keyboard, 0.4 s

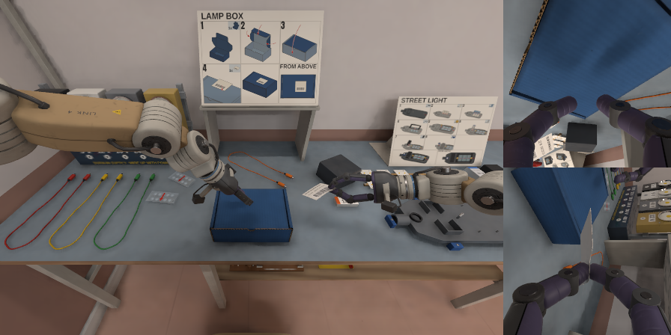R 239 409 369, -84 42 34, -32 -90 31, 0, tips 0 -4 145, 0 7 146. L -22 425 355, 43 87 25, -58 6 81, 18, tips 0 17 146, 0 -18 147. Base. Head 0 41. Camera 1367, 0 66 75, 100 0 0

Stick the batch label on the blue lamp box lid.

R> a40 f2 s6 k1 e7 l1 L> a9 r2 w2 i1 q4 j1 x16 thumb 0 -6 -1 index 0 9 -2
